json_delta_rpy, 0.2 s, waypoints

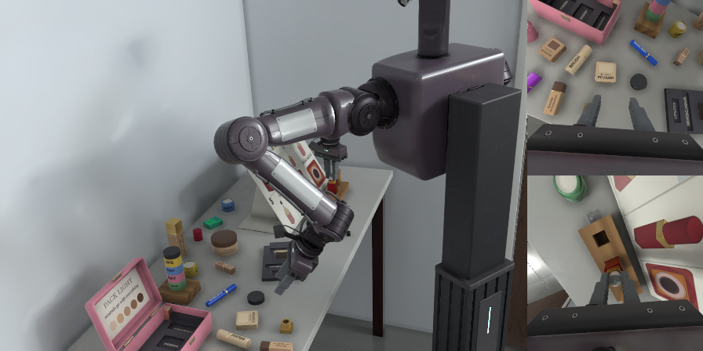R 595 -76 92, 0 0 -100, 95 30 0, 20. L 127 431 115, 40 41 -82, 82 -56 11, 46. Base. Camera -933 1017 971, 80 -43 -42, -50 -86 -9

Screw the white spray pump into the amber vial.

{"right": {"position": {"x": -0.1, "y": -0.9, "z": -1.0}, "rotation": {"roll": 0.4, "pitch": -0.1, "yaw": -10.5}, "grip": 0.00}, "left": {"position": {"x": -4.9, "y": -0.1, "z": -3.5}, "rotation": {"roll": -1.1, "pitch": 1.5, "yaw": 3.0}}, "base": {"forward": -0.1, "left": -0.2, "turn_left": 0.0}}
